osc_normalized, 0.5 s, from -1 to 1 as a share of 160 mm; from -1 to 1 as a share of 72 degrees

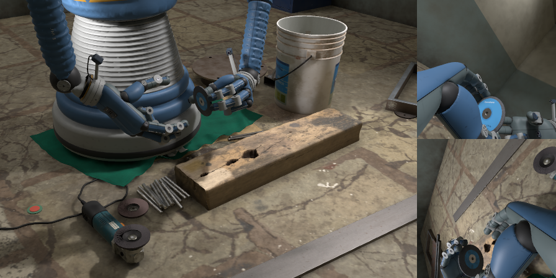R 525 -132 355, -1 100 -6, 62 -4 -79, 116, tips 27 4 198, 41 145 200, 11 146 199, -18 65 106. L 535 -11 339, -4 -99 -12, -95 7 -30, 93, tips 27 -15 198, 42 -134 200, 11 -134 200, -18 -68 91. Camera 1627 -858 976, -68 54 -49, 61 79 1

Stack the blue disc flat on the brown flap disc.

[-0.032, 0.075, 0.009, 0.022, 0.006, -0.003, -0.51, 0.000, 0.000, 0.000, 0.000, 0.000, 0.000, 0.000, 0.000, 0.000, 0.000, 0.000, 0.000, 0.011, 0.013, 0.035, -0.037, 0.013, 0.015, -0.02, 0.000, 0.000, 0.000, 0.000, 0.000, 0.000, 0.000, 0.000, 0.000, 0.000, 0.000, 0.000]
